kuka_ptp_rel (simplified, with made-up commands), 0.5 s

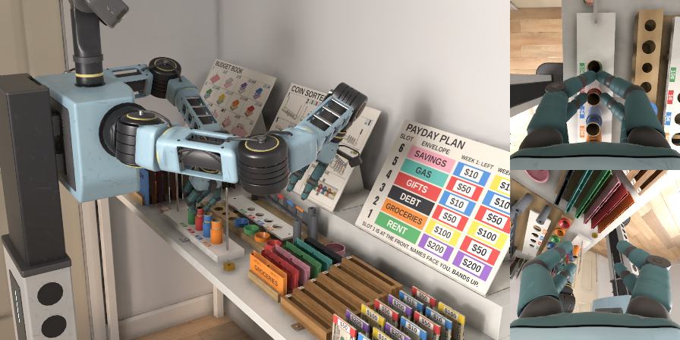R joints 84 64 -73 91 -67 106 -7, 438 -293 251, -27 32 -91, -77 -64 0, 60, tips 19 -38 131, 19 38 131, -19 38 131, -19 -38 131. L joints 95 11 -114 105 -88 92 92, 353 79 88, -4 43 -90, 100 0 -4, 0, tips 19 8 131, 19 -6 130, -19 -18 131, -19 15 131. Torso joints 712. Base. Camera -395 -1441 788, 49 80 -34, 85 -52 0

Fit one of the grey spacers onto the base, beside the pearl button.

R: GRIP(60.1)
L: GRIP(26.2)
L: SET_thumb({thumb_x 0.0, thumb_y 11.4, thumb_z -0.1})
L: SET_index({index_x 0.0, index_y -14.5, index_z 0.7})
L: SET_middle({middle_x 0.0, middle_y -7.3, middle_z 1.0})
L: SET_ring({ring_x 0.0, ring_y 9.1, ring_z 1.1})
